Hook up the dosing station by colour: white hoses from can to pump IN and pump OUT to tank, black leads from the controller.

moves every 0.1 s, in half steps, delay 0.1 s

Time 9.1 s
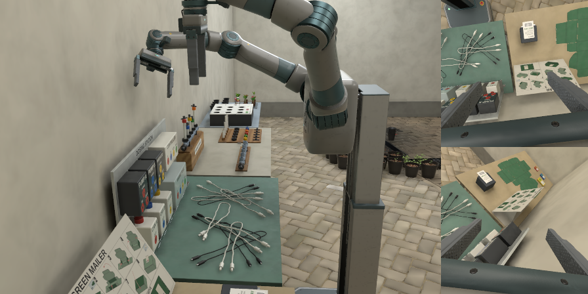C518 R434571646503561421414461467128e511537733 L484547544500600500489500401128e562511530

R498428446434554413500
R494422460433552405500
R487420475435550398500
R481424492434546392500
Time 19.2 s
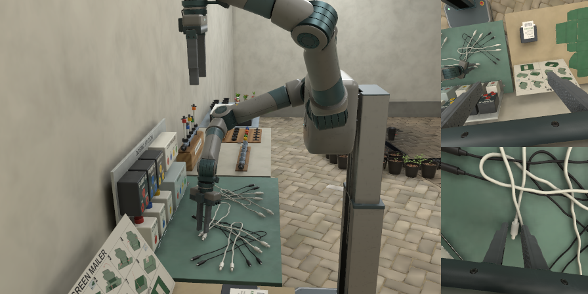C518 R476718635490598486580500440026e503620721 L484547544500600500489500401128e562511530

R502464504
R502450504
R502452502
R502468500
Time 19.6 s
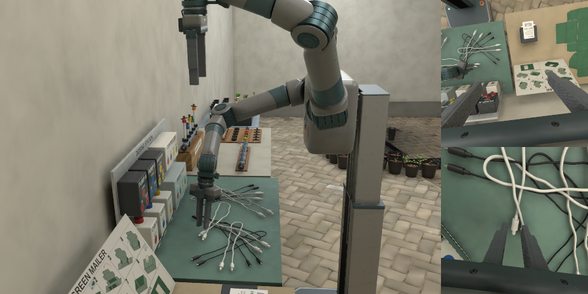C518 R476712635489598486580500440026e502617723 L484547544500600500489500401128e562511530

R504486502
hold
R502496502
hold
hold
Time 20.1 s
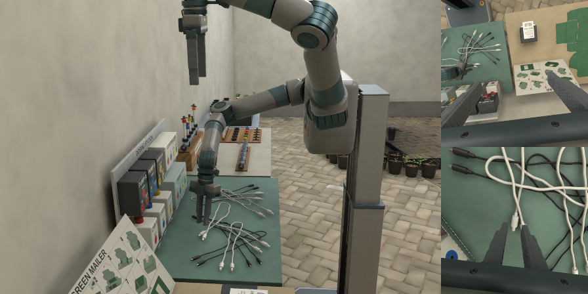C518 R476710635489598486580500440026e502615723 L484547544500600500489500401128e562511530

hold
R505496491498486502500
R506492483496470502500
R511490473494452503500
R512490466492442505500e499496492
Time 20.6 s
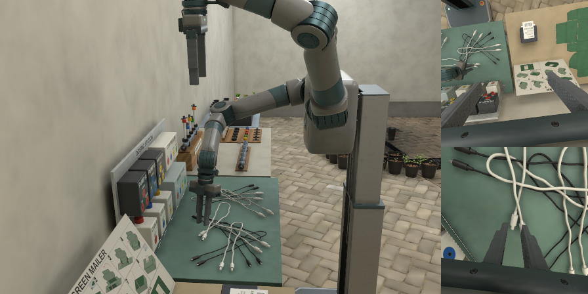C518 R476710634490598484584500445026e502615723 L484547544500600500489500401128e562511530

R513500468492446503500e501502488
R509510475492458503500e503510490
R506512485494474501500e503512490
hold
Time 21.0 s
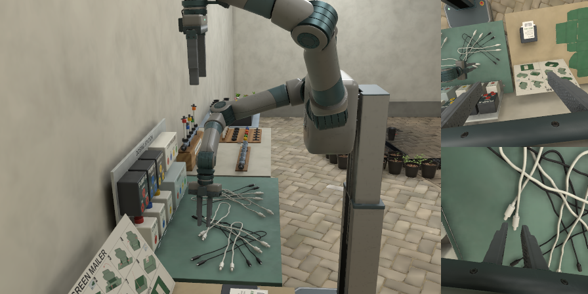C518 R478709629494597478596500473026e502614721 L484547544500600500489500401128e562511530

hold
R502500504500500502500
hold
hold
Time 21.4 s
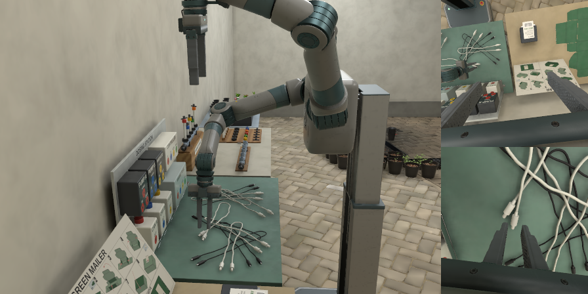C518 R478711628495597476598500478026e502615721 L484547544500600500489500401128e562511530

R502498502
R502502500502500500495
R502506496504502498500
R499514492508504497500
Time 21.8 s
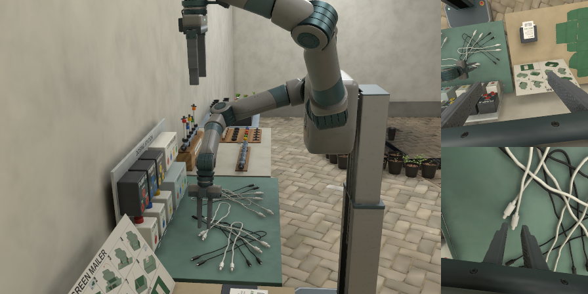C518 R478711628494597477598500478022e502615721 L484547544500600500489500401128e562511530

R499522488510506497500
R499526486510506499500
R499528488510506499500
R499528490
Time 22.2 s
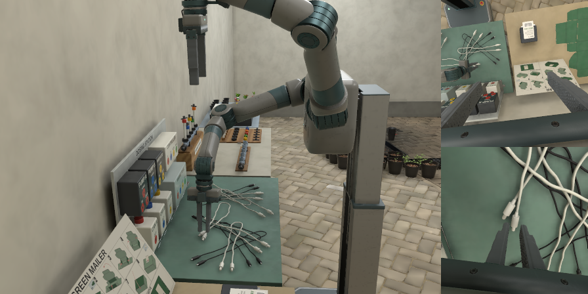C518 R477714626496598482597500475021e502617715 L484547544500600500489500401128e562511530

R500528496504502500500
R502526500
R502522502
R504514504
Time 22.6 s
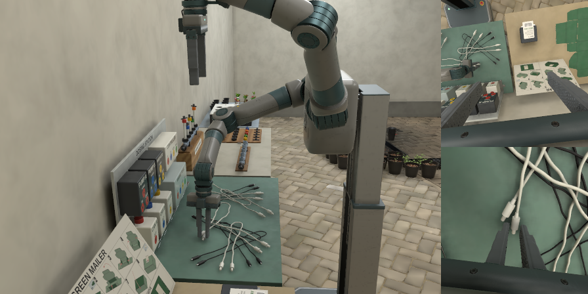C518 R477719625496599485596500474021e504620710 L484547544500600500489500401128e562511530

R509508505
R513502511
R516500514
R514498517
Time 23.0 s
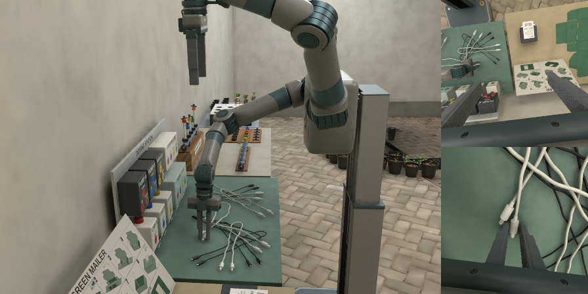C518 R478722625496599485596500474021e504621711 L484547544500600500489500401128e562511530

R512498515
hold
R505498506
hold
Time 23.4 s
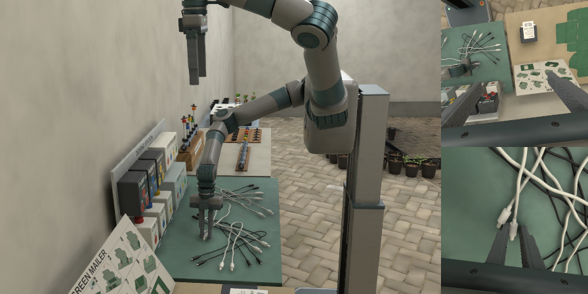C518 R480722627496599485596500474021e504621713 L484547544500600500489500401128e562511530

R502498502500500500479
hold
hold
hold
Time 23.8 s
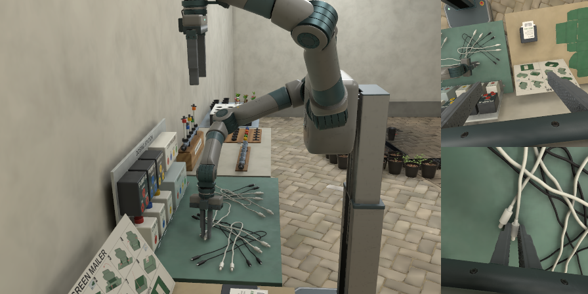C518 R480722627496599485596500474013e504621713 L484547544500600500489500401128e562511530

hold
hold
R499464506500506500500e493478507
R494434515500514500500e486458522
R476424539498540500500e485452544
